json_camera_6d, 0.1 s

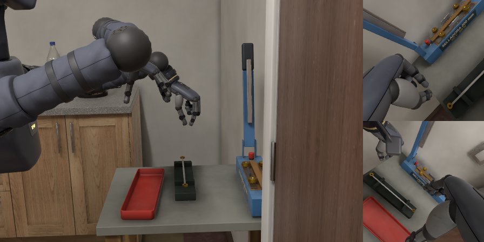R -101 -66 1254, 2 97 24, 98 -7 18, 96, tips 15 -10 123, 21 103 125, 4 104 125, -12 105 122, -28 103 103. L 22 2 1449, 2 97 24, -97 -4 25, 0, tips 15 -37 124, 16 -57 126, 6 -44 74, -10 -40 66, -22 -39 60. Base. Camera 525, -2 -97 -24
{"right": {"position": [-0.101, -0.066, 1.254], "rotation": [-0.194, -0.233, 0.953, 0.981, -0.069, 0.182], "gripper": 0.096, "thumb": [0.015, -0.010, 0.123], "index": [0.021, 0.103, 0.125], "middle": [0.004, 0.104, 0.125], "ring": [-0.012, 0.105, 0.122], "little": [-0.028, 0.103, 0.103]}, "left": {"position": [0.022, 0.002, 1.449], "rotation": [-0.253, 0.240, -0.937, -0.967, -0.041, 0.251], "gripper": 0.000, "thumb": [0.015, -0.037, 0.124], "index": [0.016, -0.057, 0.126], "middle": [0.006, -0.044, 0.074], "ring": [-0.010, -0.040, 0.066], "little": [-0.022, -0.039, 0.060]}, "base": [0.000, 0.000, 0.000]}

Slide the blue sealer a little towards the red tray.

{"right": {"position": [-0.101, -0.066, 1.254], "rotation": [-0.194, -0.232, 0.953, 0.981, -0.069, 0.182], "gripper": 0.096, "thumb": [0.015, -0.011, 0.123], "index": [0.021, 0.104, 0.125], "middle": [0.004, 0.104, 0.125], "ring": [-0.013, 0.105, 0.122], "little": [-0.028, 0.103, 0.103]}, "left": {"position": [0.021, 0.002, 1.450], "rotation": [-0.253, 0.240, -0.937, -0.967, -0.039, 0.251], "gripper": 0.000, "thumb": [0.015, -0.037, 0.124], "index": [0.016, -0.057, 0.126], "middle": [0.006, -0.044, 0.074], "ring": [-0.010, -0.040, 0.066], "little": [-0.021, -0.039, 0.060]}, "base": [0.000, 0.000, -0.048]}
